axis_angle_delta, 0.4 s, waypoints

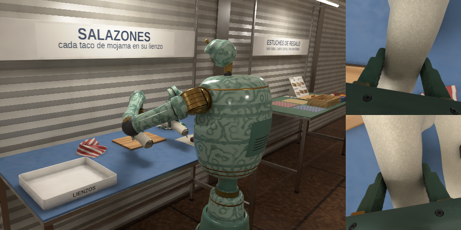R 513 -92 138, 0 0 -100, -11 -99 0, 50. L 488 215 139, 1 0 -100, 10 100 0, 50. Base. Camera -779 1161 643, 70 -68 -24, -69 -72 2

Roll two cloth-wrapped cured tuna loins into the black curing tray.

right position: 0.0 0.0 0.1; gripper: 4.6
left position: 0.0 0.0 0.1; rotation: -0.72 0.11 -0.68 0.1; gripper: 4.6
base: 0.0 -1.6 0.0
